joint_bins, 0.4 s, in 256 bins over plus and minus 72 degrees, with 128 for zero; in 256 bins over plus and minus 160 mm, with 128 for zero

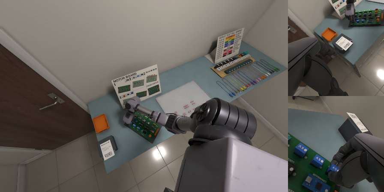R joints 5 10 81 49 -85 -89, 401 -235 49, 1 3 -100, 10 99 3, 10, tips 16 34 124, 22 59 125, 5 59 125, -12 43 56, -28 40 50. L joints 3 47 139 74 -100 -6, 346 280 369, -23 8 -97, -55 81 20, 96, tips 15 12 123, 26 -105 124, 5 -106 125, -16 -106 122, -40 -102 103. Torso joints 660. Base. Head -64 60. Camera 189 -60 936, 22 -45 -87, -90 -44 0

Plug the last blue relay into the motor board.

128 128 126 128 129 127 0 128 128 128 128 128 128 128 128 128 128 128 128 128 128 128 128 128 128 128 128 128 255 128 128 128 128 128 128 128 128 128 128 128 128 128 128 128 128 128 128 128 128 128
